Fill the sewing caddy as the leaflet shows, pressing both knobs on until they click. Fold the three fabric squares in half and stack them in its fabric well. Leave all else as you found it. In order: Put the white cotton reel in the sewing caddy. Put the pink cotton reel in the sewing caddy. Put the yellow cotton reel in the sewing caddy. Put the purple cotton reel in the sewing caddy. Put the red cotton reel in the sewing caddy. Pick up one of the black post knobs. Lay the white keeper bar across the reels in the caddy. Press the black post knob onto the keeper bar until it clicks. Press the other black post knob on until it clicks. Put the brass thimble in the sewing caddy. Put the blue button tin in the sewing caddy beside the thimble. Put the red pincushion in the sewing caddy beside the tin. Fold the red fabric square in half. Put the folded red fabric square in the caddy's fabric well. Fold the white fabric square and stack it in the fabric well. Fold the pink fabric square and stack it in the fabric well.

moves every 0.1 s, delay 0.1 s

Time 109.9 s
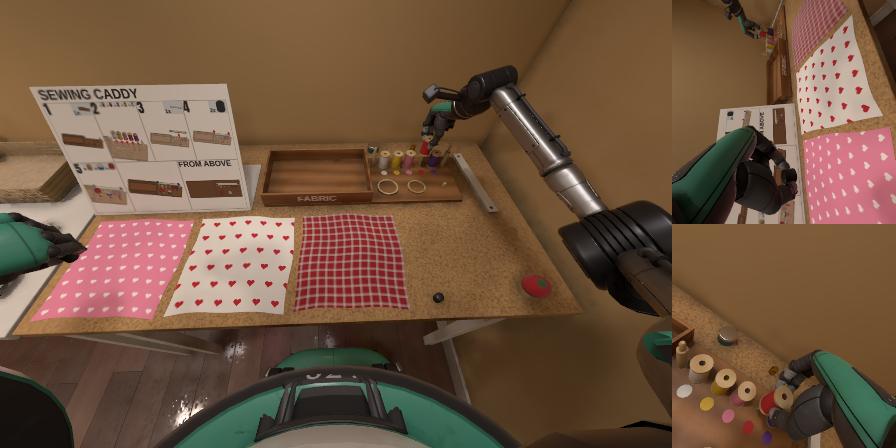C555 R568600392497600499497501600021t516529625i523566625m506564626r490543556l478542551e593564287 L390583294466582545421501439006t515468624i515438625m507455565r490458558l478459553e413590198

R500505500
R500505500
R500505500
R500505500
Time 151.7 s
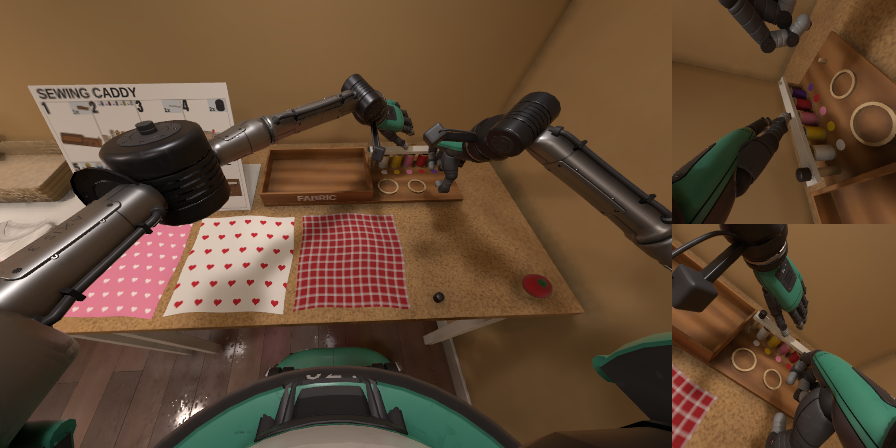C556 R557592346500600499497501600024t516519606i517574608m506543574r490540566l479539560e615564262 L530594390484583554405501470027t560399576i526361602m505354609r482360603l458388595e455546300

Lt498514510i491537524m499537517r501525514l502503502
Lt489528512i491570527m500585504r504571508l507540515
Lt477540507i495578514m502593468r506592474l515572496
Lt469543495i499552502m502561450r506567452l516568470
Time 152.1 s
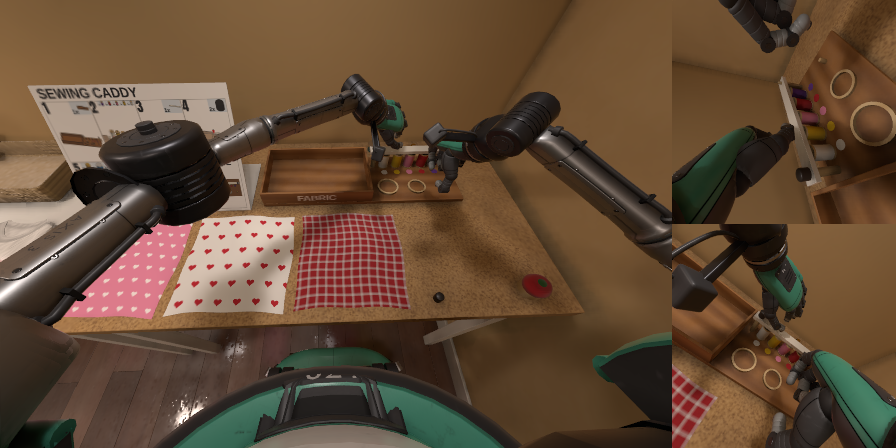C556 R557592346500600499497501600024t516519606i517574608m506543574r490540566l479539560e615564262 L530594390484583554405501470000t551418588i517411628m504418622r485413619l465406602e455546300

Li501523497r503526457l505539460
Lt486517496i500505499r501504482
Lt495505499m500500496r500501493l503501492
Lt497503498i500506498r500500496l501500495
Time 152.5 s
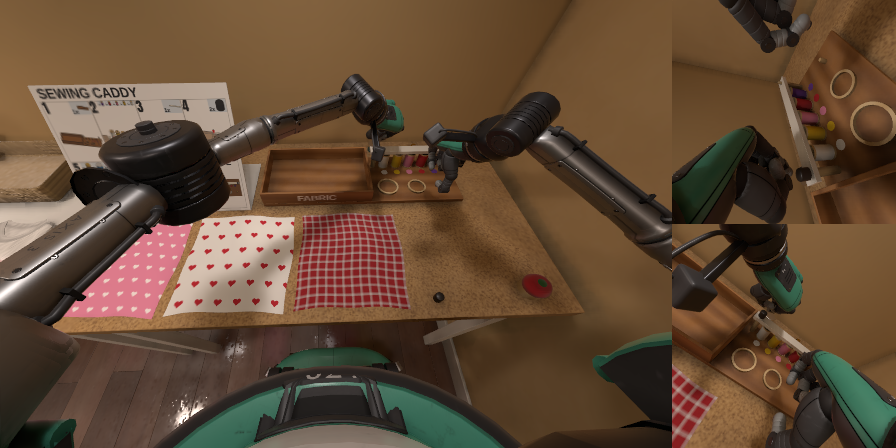C556 R557592346500600499497501600024t516519606i517574608m506543574r490540566l479539560e615564262 L530594390484582554405501470000t523454582i517447626m506457576r490460570l477462564e455546300

L499500500l501499496
L497501500
L496501499i500501500
L496501499
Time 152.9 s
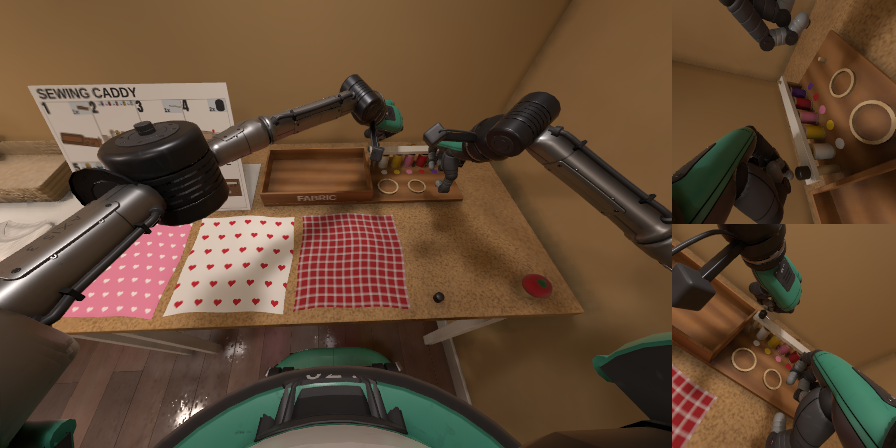C556 R557592346500600499497501600024t516519606i517574608m506543574r490540566l479539560e615564262 L529594390484583554405501470000t521456580i517452624m506456574r490460566l478461560e454546300

L497502500
L498503500
L499503499
L499503500
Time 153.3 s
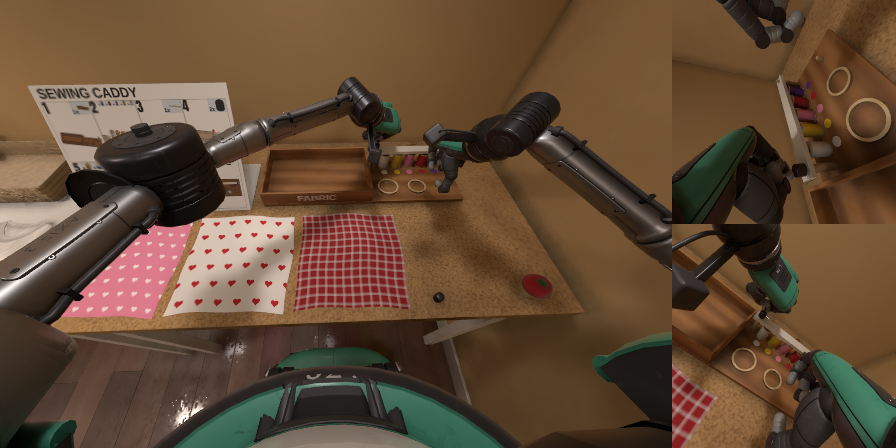C556 R557592346500600499497501600024t516519606i517574608m506543574r490540566l479539560e615564262 L528595390484583554405501470000t521456580i517452625m506456574r490460566l478461560e453546300

L500504500
L501504500
L500499500
hold
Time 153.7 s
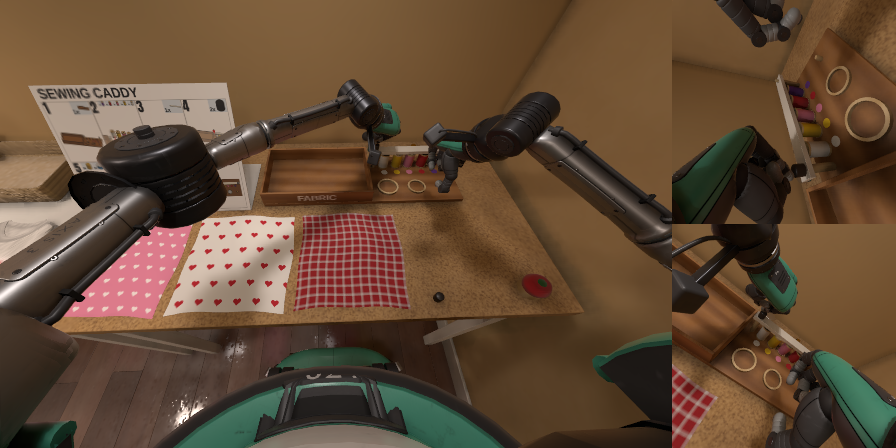C556 R557592346500600499497501600024t516519606i517574608m506543574r490540566l479539560e615564262 L528596390484582554405501470000t521456580i517453624m506456574r490460566l478461560e453547301

Li500499500
hold
hold
Li500501500
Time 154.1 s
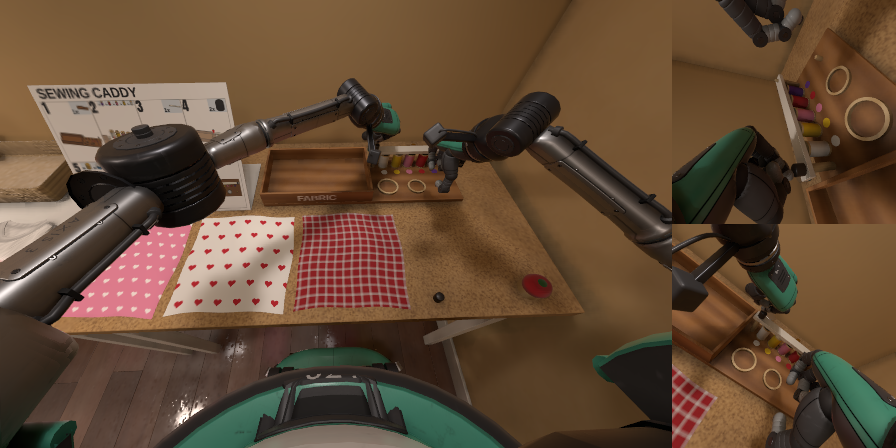C556 R557592346500600499497501600024t516519606i517574608m506543574r490540566l479539560e615564262 L528596390484583554405501470000t521456580i517452624m506456574r490460566l478461560e453547300

L500500500i500500501
L500503499i500501500
L500506499
L500508499i500499500
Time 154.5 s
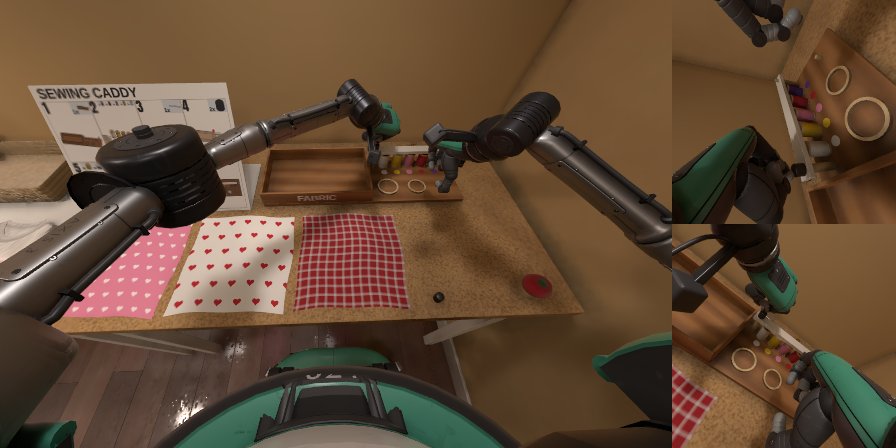C556 R557592346500600499497501600024t516519606i517574608m506543574r490540566l479539560e615564262 L528596390484582554405501470000t521456580i517453624m506456574r490460566l478461560e453547300

L500510499
L500511499
L500511499i500499500
L499512499
hold
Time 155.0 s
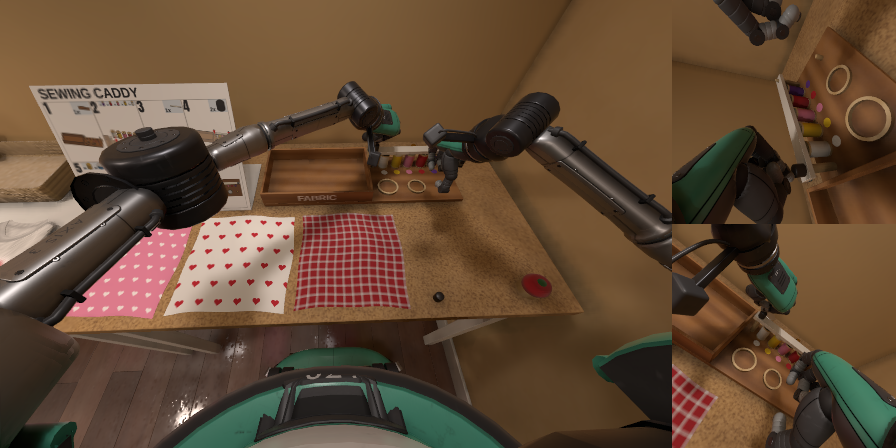C555 R557592346500600499497501600024t516519606i517574608m506543574r490540566l479539560e615564262 L528596391484582555405502470000t521457580i518455624m506456574r490460566l478461560e453547301

L499513498t500499500i500499501
Li500498501
Li499497501
Li499496501
Li499496501
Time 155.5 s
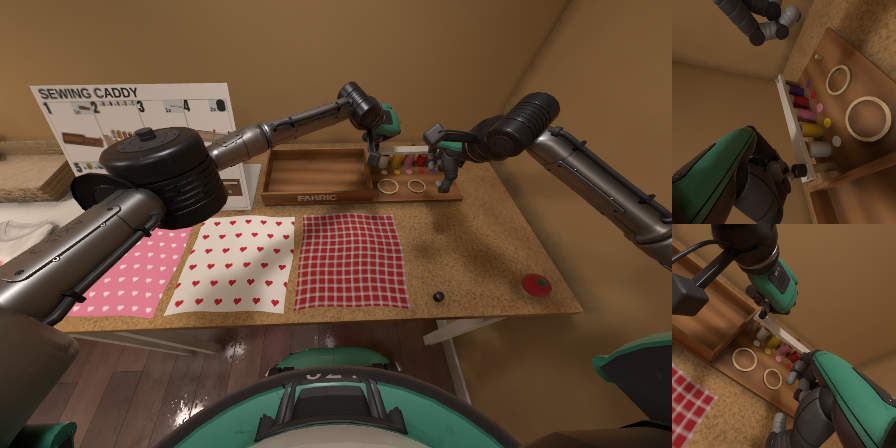C555 R557592346500600499497501600024t516519606i517574608m506543574r490540566l479539560e615564262 L529596391484582556405502470000t521456580i517454624m506456574r490460566l478461560e453547301

Li499495501
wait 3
L500502500499500500500i499494502
L500502499498500501500
L500496500i499494502
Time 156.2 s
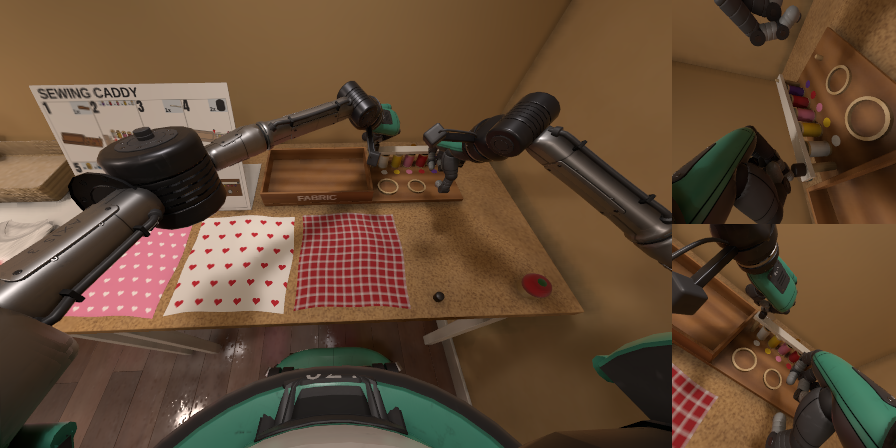C556 R557592346500600499497501600024t516519606i517574608m506543574r490540566l479539560e615564262 L528596391484582555405502470000t521456580i517453624m506456574r490460566l478461560e453547301

L500490500
L500486500i500498500
L500487500i501503499
L500492500i501504499
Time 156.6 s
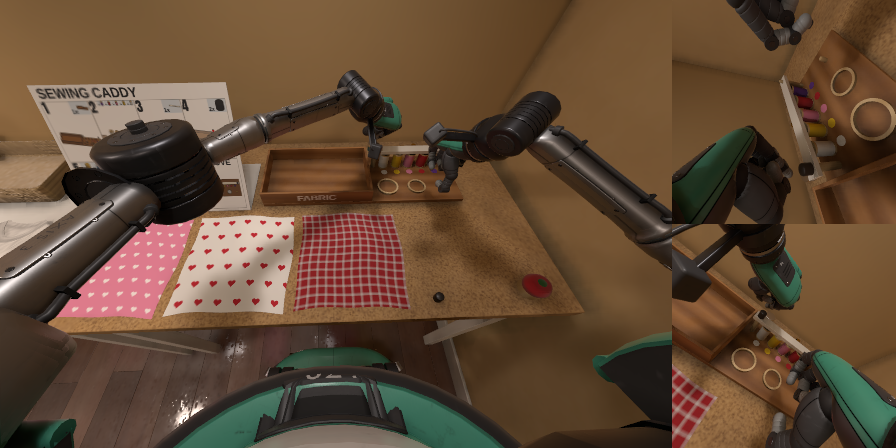C556 R557592346500600499497501600024t516519606i517574608m506543574r490540566l479539560e615564262 L528592390483582554405501470000t521456580i517449625m506456574r490460566l478461560e452546301

Li500504499
Li500502499
Li500501500
L499499498
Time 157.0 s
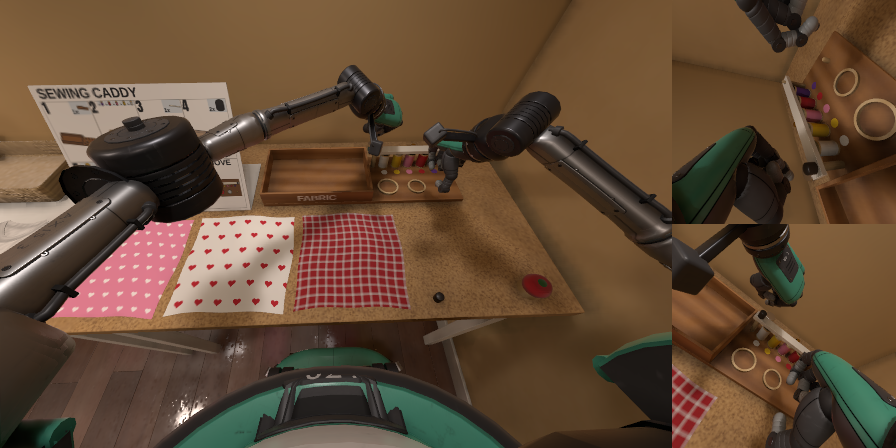C556 R557592346500600499497501600024t516519606i517574608m506543574r490540566l479539560e615564262 L528591390483582554405501470000t521456580i517453624m506456574r490460566l478461560e452545301

L496496493
L490491486499500500500
L483488478498497499500
L478488473497494497500
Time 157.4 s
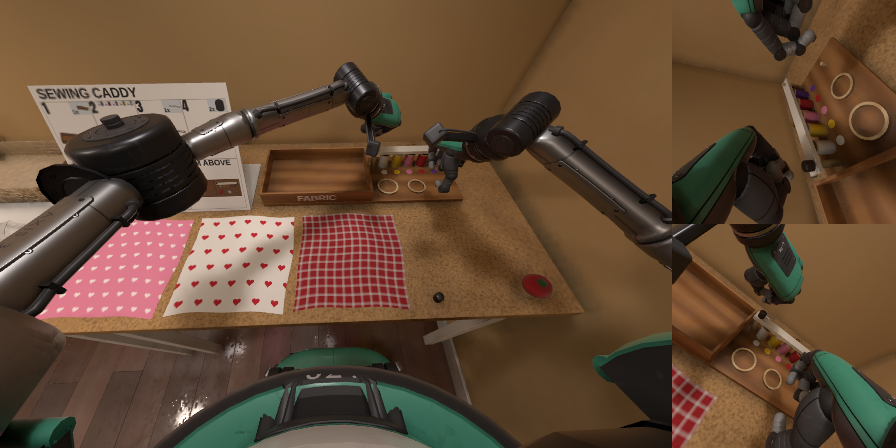C556 R557592346500600499497501600024t516519606i517574608m506543574r490540566l479539560e615564261 L525588386483583554405500470000t521456580i517452625m506456574r490460566l478461560e447544301

L475492473496490495500e461498497
L473497474494486494500e464500494
L472499475493485494500e468503492
L472499475492485493500e469504491
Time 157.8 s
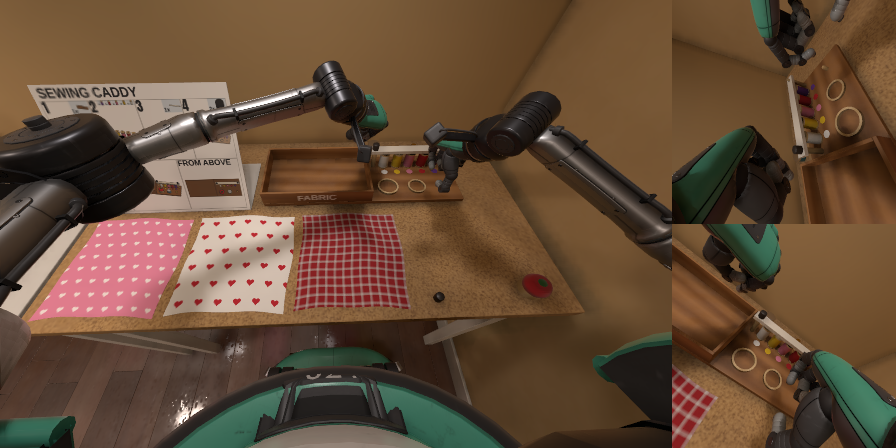C556 R557592346500600499497501600024t516519606i517574608m506543574r490540566l479539560e615564262 L515586374482587546411505455000t521456580i517452625m506456574r490460566l478461560e431544300

L471499475492484493500e470504490
L471501474493484493500e472505489
L471500475493484493500
L471499475492484494500
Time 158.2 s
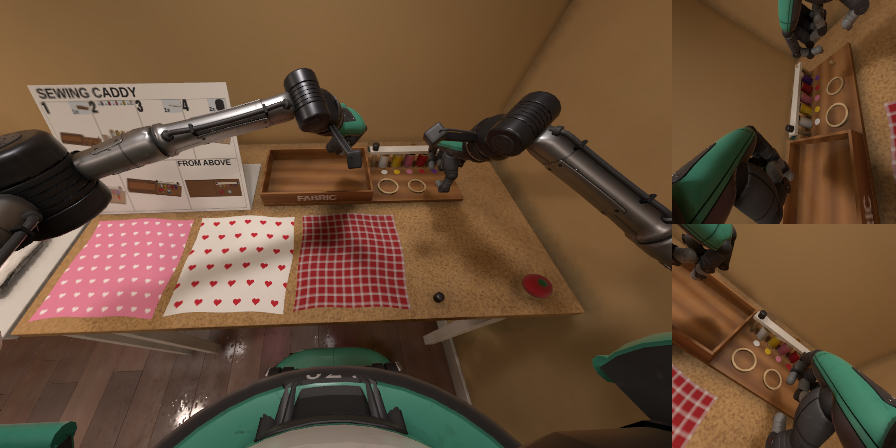C556 R557592346500600499497501600024t516519606i517574608m506543574r490540566l479539560e615564261 L503586363483593533424509435000t521456580i517452625m506456574r490460566l478461560e418546295

L471499475492484494500
L472499475493484493500
L471500475493484493500
L471500475493484494500
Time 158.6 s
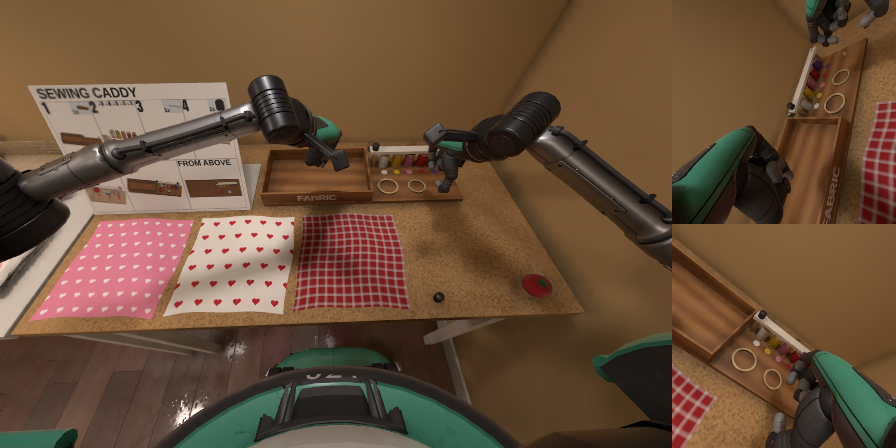C556 R557592346500600499497501600024t516519606i517574608m506543574r490540566l479539560e615564262 L491585352487597520442509419000t521456580i517452625m506456574r490460566l478461560e406548289

L471500474492485494500e476498481
L471500475492485493500e476496480
L471500475492484493500
L471501475493485494500
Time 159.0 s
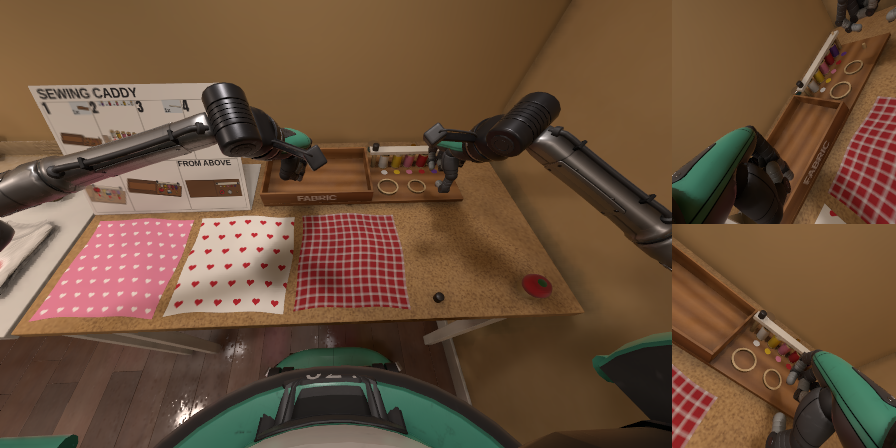C556 R557592346500600499497501600024t516519606i517574608m506543574r490540566l479539560e615564262 L479585341494600508462505408000t521456580i517452625m506456574r490460566l478461560e396547280

L476500480494488495500
L483500485495491496500
L491500492497495498500
hold
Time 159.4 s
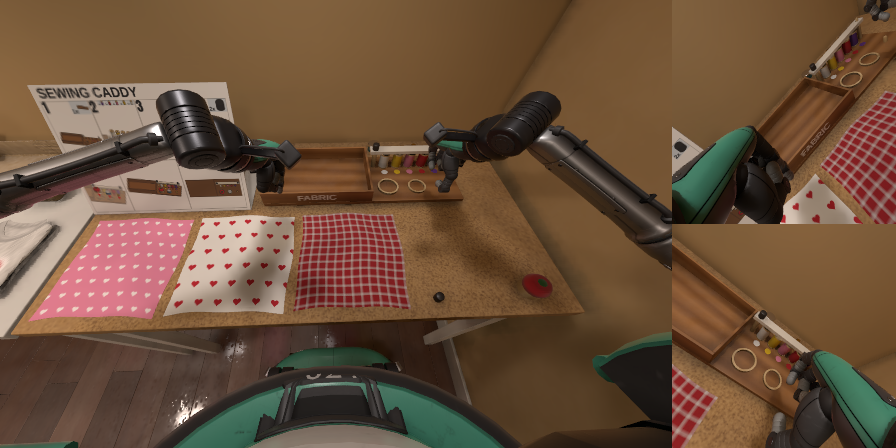C556 R557592346500600499497501600024t516519606i517574608m506543574r490540566l479539560e615564262 L470585332501600500478500403000t521456580i517452625m506456574r490460566l478461560e388547272

hold
hold
B499500500
B493502500
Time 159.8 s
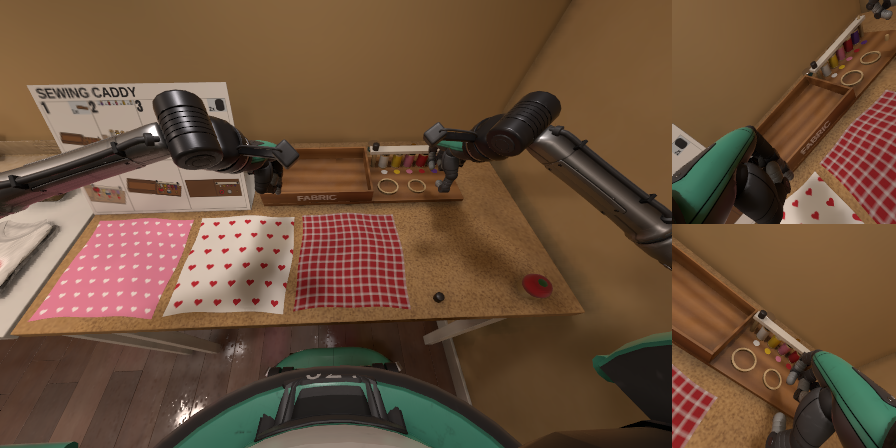C556 R557592346500600499497501600024t516519606i517574608m506543574r490540566l479539560e615564262 L470586332500600500478500402000t521456580i517452625m506456574r490460566l478461560e387547271

B481505500
B467508500
B455510500
B446512499
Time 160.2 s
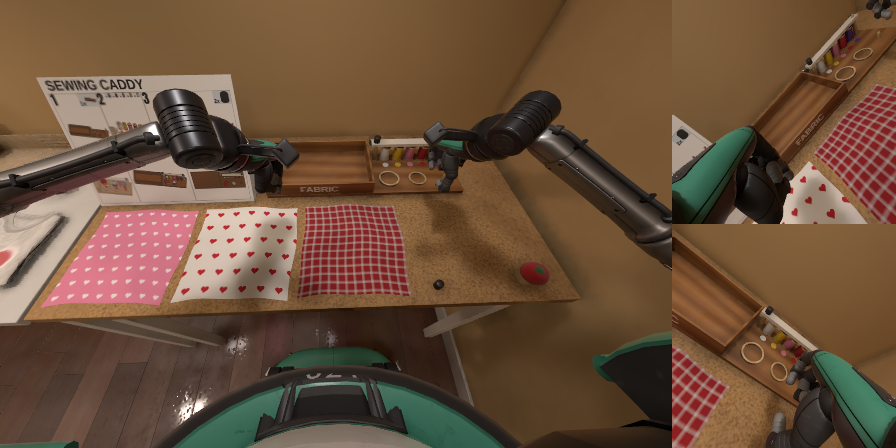C556 R557593345500600498497502600024t516519606i517574608m506543574r490540566l479539560e616564263 L470586332500600499478499402000t521456580i517452625m506456574r490460566l478461560e388546272

B442514499
B441514499
B444513500
B451512500
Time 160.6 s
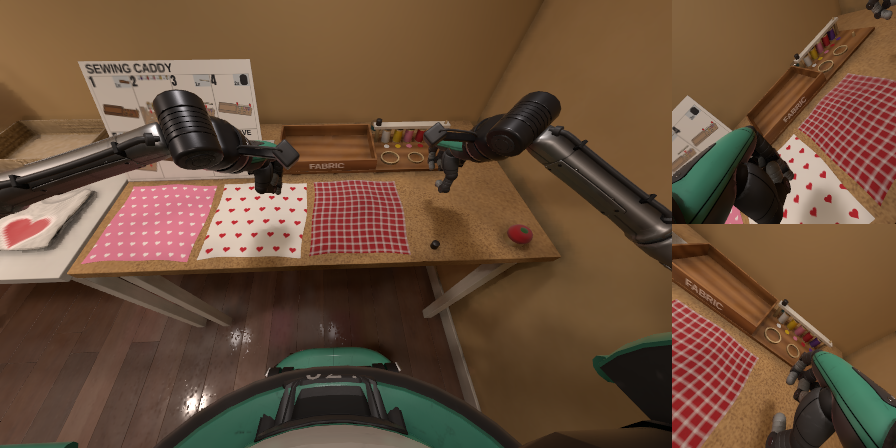C556 R557592346500600499497501600024t516519606i517574608m506543574r490540566l479539560e616564265 L470585332500600500478500402000t521456580i517452625m506456574r490460566l478461560e388547274

B461510499
B472506499
B486503500
hold
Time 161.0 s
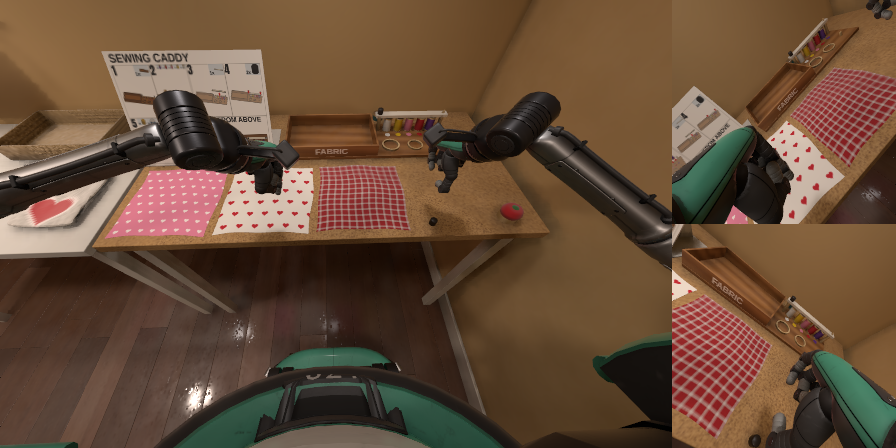C555 R557592346500600500497500600024t516519606i517574608m506543574r490540566l479539560e616564264 L470585333500600500478500402000t521456580i517452625m506456574r490460566l478461560e388547273

hold
hold
hold
hold
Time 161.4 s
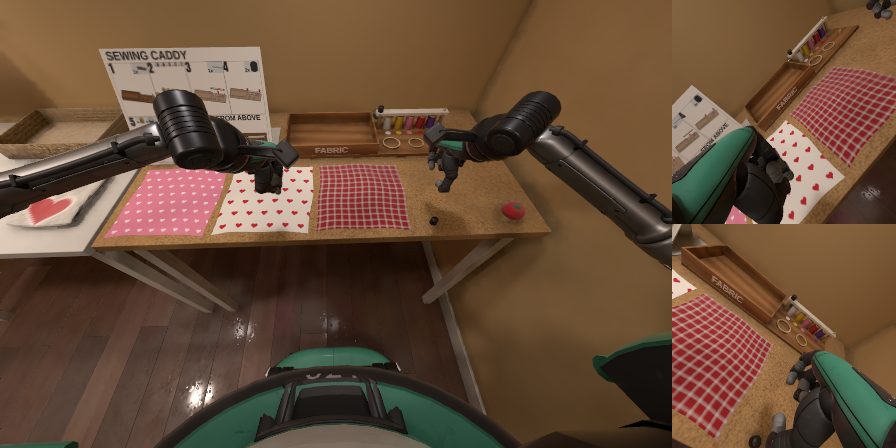C556 R557592346500600499497501600024t516519606i517574608m506543574r490540566l479539560e615564261 L470586332500600499478499402000t521456580i517452625m506456574r490460566l478461560e387547270

hold
hold
hold
Rt500499503i500503504m500500503
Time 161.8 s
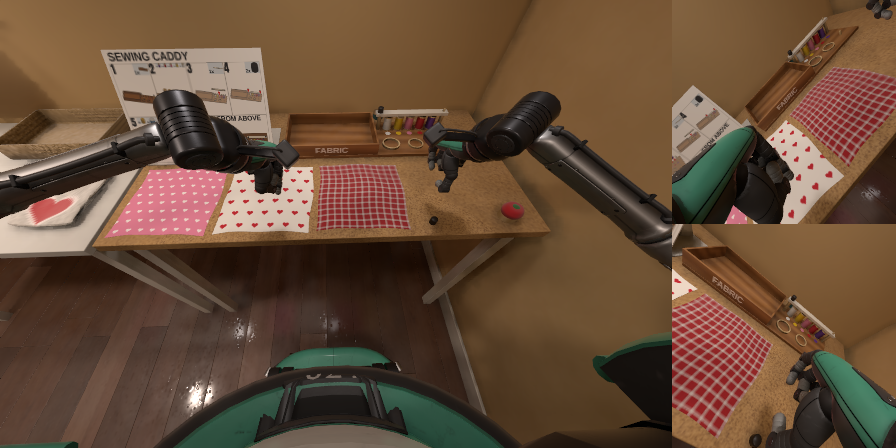C556 R557592346500600499497501600024t516519606i517574608m506543574r490540566l479539560e615564261 L470586332500600499478500402000t521456580i517452625m506456574r490460566l478461560e387547271

Rt502493511i500511513m499503518
Rt501482516i502523516m499522540
Rt498474513i504523511m500545544
Rt499478506i505516504m501553531
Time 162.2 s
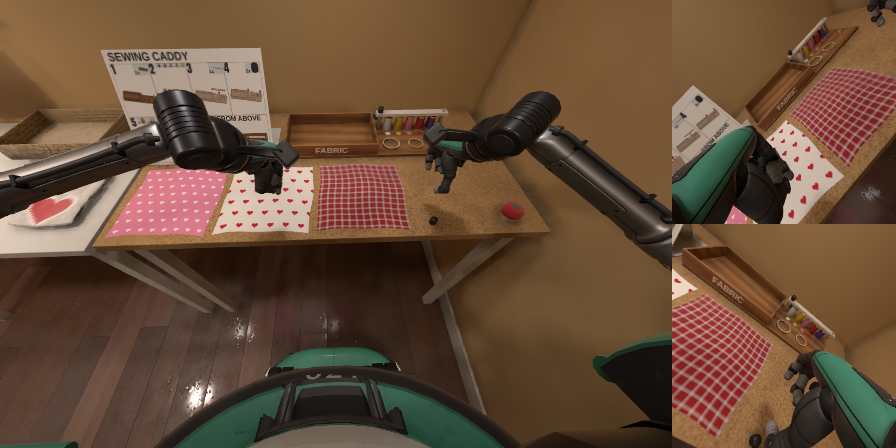C556 R557592346500600499497501600051t518507621i517593624m505553605r490540566l479539560e615564262 L470585332500600500478500402000t521456580i517452625m506456574r490460566l478461560e387547271

Rt499487501i505508500m501542511
Rt499495499i504504499m501523501
Rt499498499
Rm500503500
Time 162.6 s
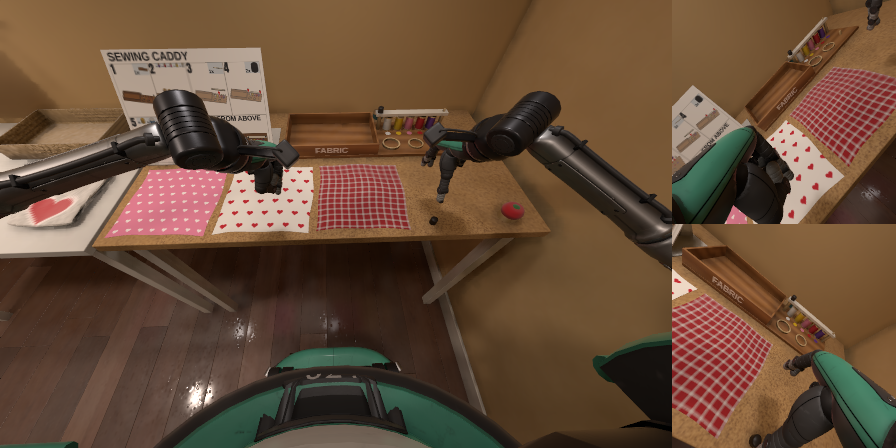C556 R557592346500600499497501600096t516489623i523604625m506605625r490540566l479539560e615564262 L470586332500600500478500402000t521456580i517452625m506456574r490460566l478461560e387547271

hold
hold
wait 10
R501502498t500510502i500499500m500496500
R503505497t500516502i500493500m500491500
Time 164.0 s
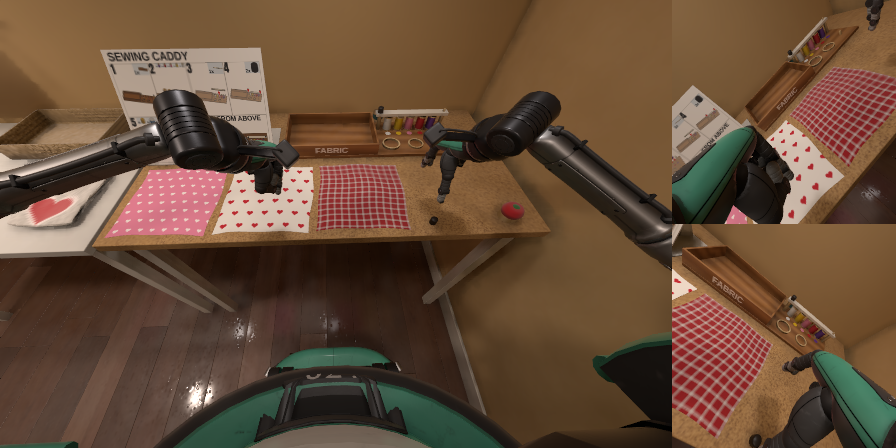C556 R557592346500600499497501600096t515488623i524601626m506606625r490540566l479539560e615564262 L470586332500600500478500402000t521456580i517452625m506456574r490460566l478461560e387547271

R505508495t500517501i500492499m500488500
R506510494t500512500m500488500
R507511493t500511500i500493499m500488500
R507511494t500509500i500489500m500488500
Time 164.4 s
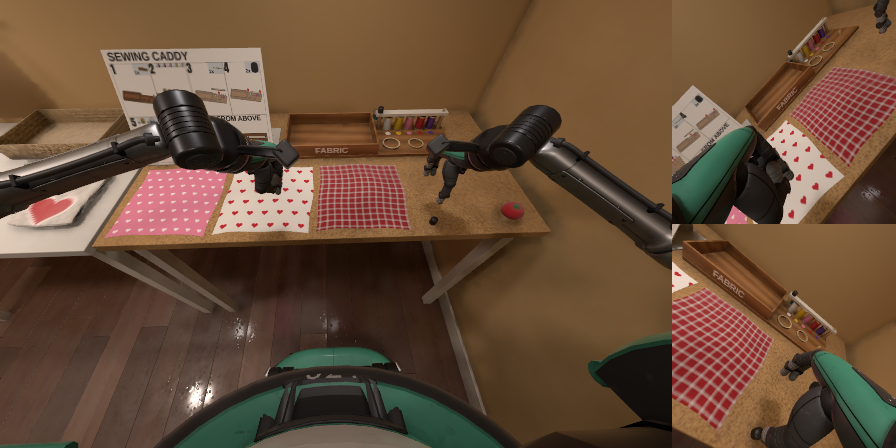C556 R559596344500600499497501600070t515507624i523592625m506592625r490540566l479539560e617563258 L470586332500600500478500402000t521456580i517452625m506456574r490460566l478461560e387547271

R507512494t500508500i500487500m500488500
R506512493i500488500m500488500
R506511493i500495500m500495500
R506511494500499500500t500502500i500496500m500495500
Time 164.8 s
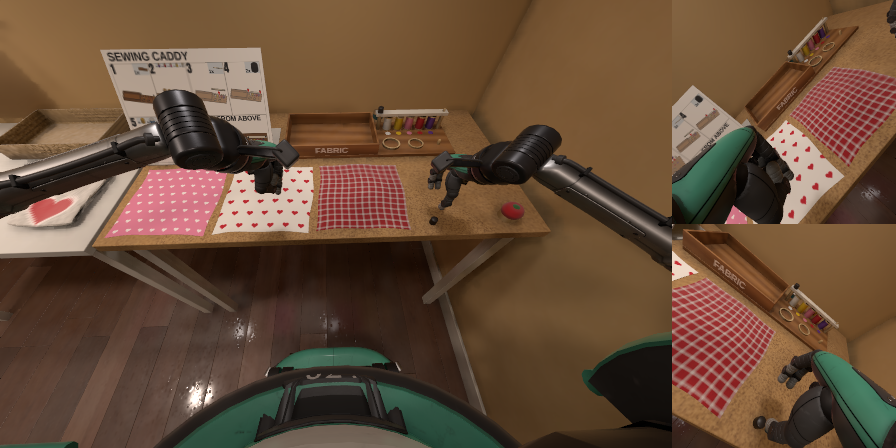C556 R562601341500600499497501600046t515516624i523577625m506577625r490540566l479539560e620561254 L470586332500600499478500402000t521456580i517452625m506456574r490460566l478461560e387547271

R506512495t500503500
R505513495t500501500m500498500
R505513496t500506499i500496499m500496499r500501498l500501498
R504513496t500501500i500499500m500499500r500501500l500501500
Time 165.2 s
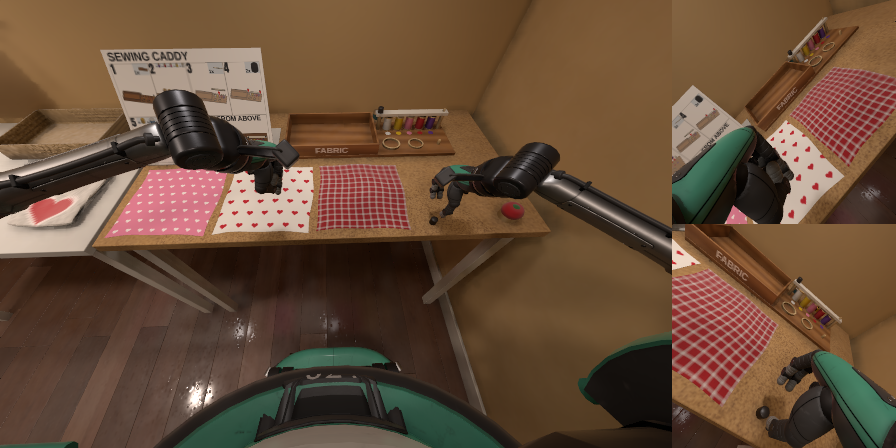C556 R564607339500600499496501600041t515518624i523575625m506574625r490540566l479539560e622559250 L470586332500600499478500402000t521456580i517452625m506456574r490460566l478461560e387547271

R503514497m500501500r500500501
R502514498
R501512498
R501508499
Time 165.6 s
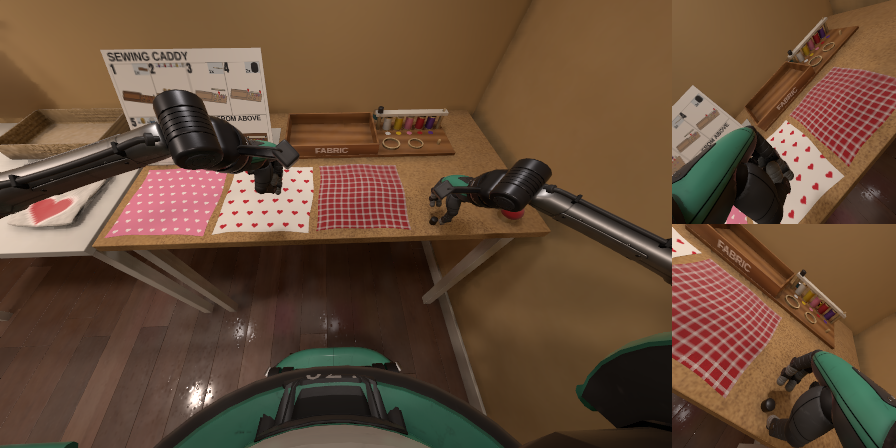C556 R566613338500600499496501600040t515519624i523574625m506574625r490540566l478540560e622559248 L470586332500600500478500402000t521456580i517452625m506456574r490460566l478461560e387547271

R501504499
hold
hold
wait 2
R500502500t500501500i500499500m500499500
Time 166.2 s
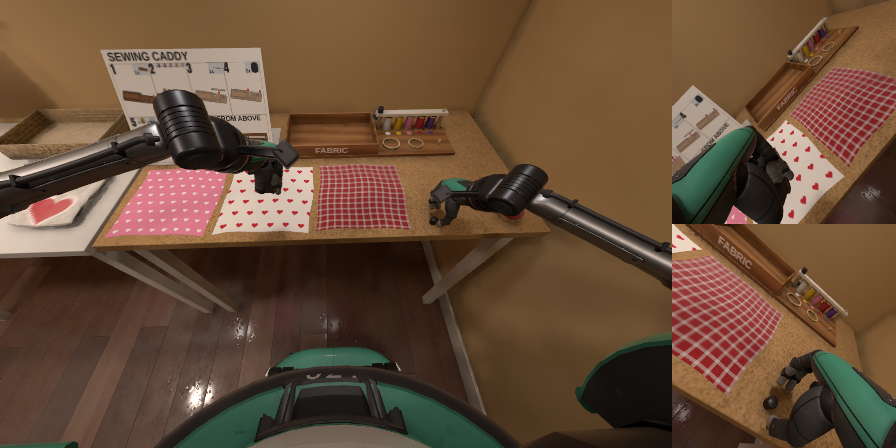C556 R566614337500600499496501600040t515519624i523574625m506574625r490540566l478540560e622559248 L470586332500600500478500402000t521456580i517452625m506456574r490460566l478461560e387547271

R500504500t500505499i500498499m500498499r500500499l501500499
R500507500t500502500i500498500m500498500l501499500
R500508500t500501500i500499500m500499500
R499509500t500504500i500498500m500498500r500500499l500500499
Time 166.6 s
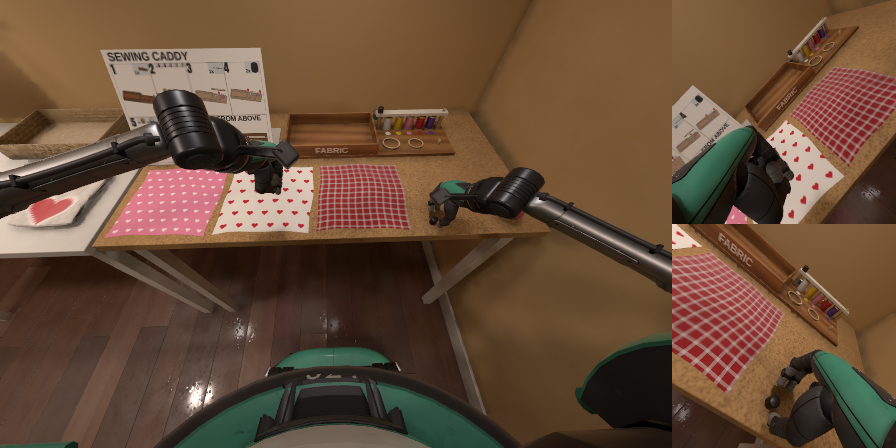C556 R566617337500600499496501600035t515522624i523572625m506573625r490540566l479539560e622560248 L470586332500600500478500402000t521456580i517452625m506456574r490460566l478461560e387547271

R499509500t500499500i500501500m501500500r500500501l499500500
R500507500501500499500t500504500i500498500m500498500r499500500l500500499
R501505500t499500500i500499500r500500501l500500501
Rt500502500i500499500m500499500l501500500
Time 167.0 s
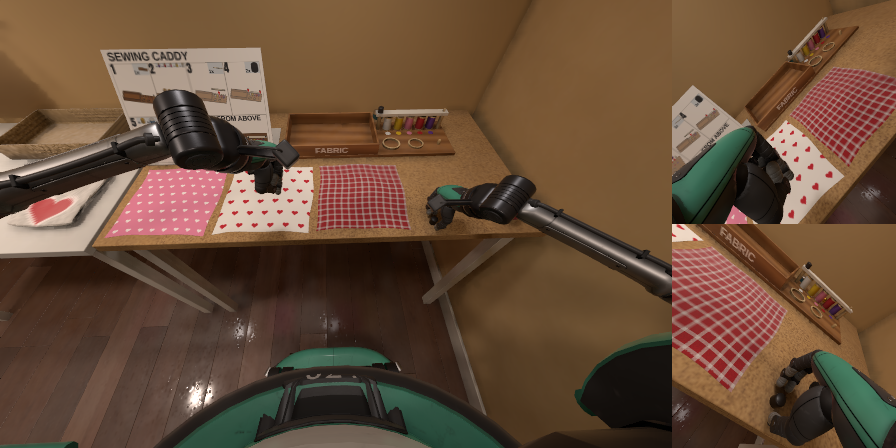C556 R566620337500600500496500600032t515524624i523571625m506571625r490540566l479539559e621562247 L470586332500600500478500402000t521456580i517452625m506456574r490460566l478461560e387547271

Rt500507499i500497500m500497499r500501498l500500499
Rt500499500i500499500m500499500r500501500l501500500
Rr500500501l500500501
Rm500501501r500500501l500500501
